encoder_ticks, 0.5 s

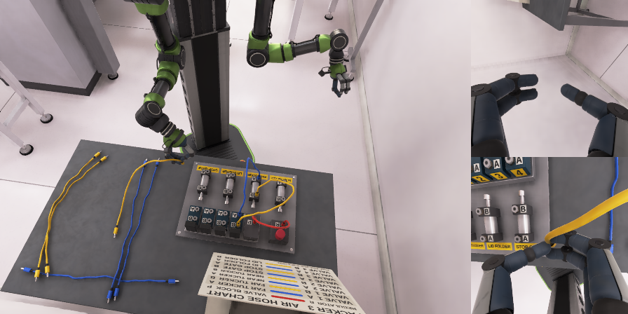R joints 30 -23 124 49 -83 85, 396 -278 128, 36 -3 -93, -46 -87 -16, 0, tips 0 -7 126, 12 5 132, -12 1 127. L joints 63 -9 120 20 -99 -74, 384 479 199, 87 -17 -47, -44 21 -88, 31, tips 0 24 129, 12 -24 130, -12 -24 130. Torso joints 735. Base. Camera 963 -308 1073, -46 22 -86, 39 92 2
2384,1784,3460,2610,1100,3010,0,0,-7,126,12,5,132,-12,1,127,2770,1948,3409,2278,919,1210,31,0,24,129,12,-24,130,-12,-24,130,735,0,0,2048

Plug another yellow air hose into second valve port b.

2423,1797,3350,2499,1080,3175,0,0,-6,127,12,-2,129,-12,4,129,2770,1948,3408,2278,919,1210,31,0,24,130,12,-24,130,-12,-24,130,735,0,0,2048
